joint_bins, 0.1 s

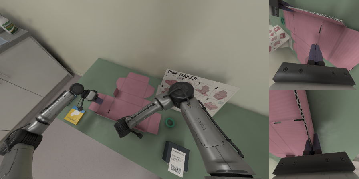R joints 75 2 -117 115 56 -80 52, 298 50 48, 17 -5 -98, -93 33 -18, 2. L joints 33 50 -44 96 100 -82 9, 451 247 98, -22 -65 -73, 25 68 -69, 0. Torso joints 362. Base. Head 0 62. Camera 225 0 712, 47 0 -88, 0 -100 0

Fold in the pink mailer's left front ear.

128 128 128 128 128 128 128 2 118 138 132 130 134 130 118 12 128 128 128 128 128 128
